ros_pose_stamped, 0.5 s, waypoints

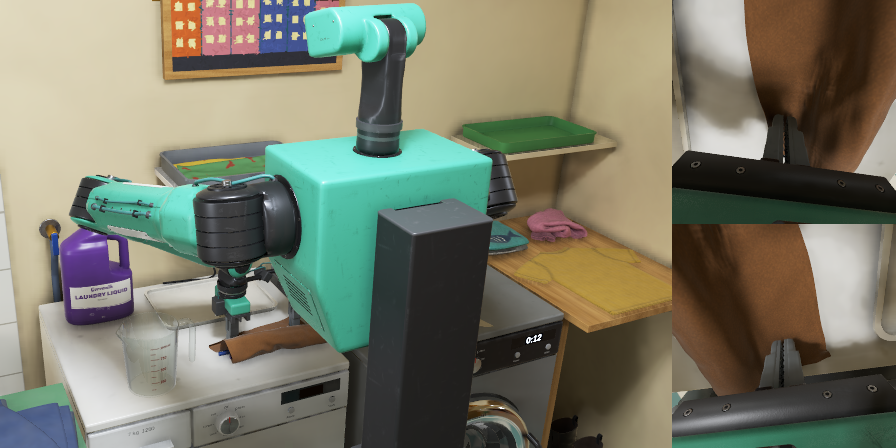R 543 -110 18, 0 1 -100, 100 0 0, 2. L 535 58 17, 1 0 -100, -100 2 -1, 3. Base. Camera -1005 691 991, 80 -47 -38, -49 -87 5
right_pose: {position: {x: 0.5432, y: -0.1101, z: 0.0182}, orientation: {x: -0.708, y: -0.706, z: -0.004, w: 0.005}}
right_gripper: {position: 0.0023}
left_pose: {position: {x: 0.5346, y: 0.0578, z: 0.0165}, orientation: {x: -0.699, y: 0.715, z: -0.005, w: 0.005}}
left_gripper: {position: 0.0032}
base: {forward: 0.0000, left: 0.0000, turn_left: 0.000}

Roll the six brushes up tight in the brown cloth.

right_pose: {position: {x: 0.5438, y: -0.1101, z: 0.0158}, orientation: {x: -0.708, y: -0.706, z: -0.004, w: 0.005}}
right_gripper: {position: 0.0061}
left_pose: {position: {x: 0.5346, y: 0.0578, z: 0.0165}, orientation: {x: -0.699, y: 0.715, z: -0.007, w: 0.006}}
left_gripper: {position: 0.0066}
base: {forward: -0.0001, left: -0.0001, turn_left: 0.000}
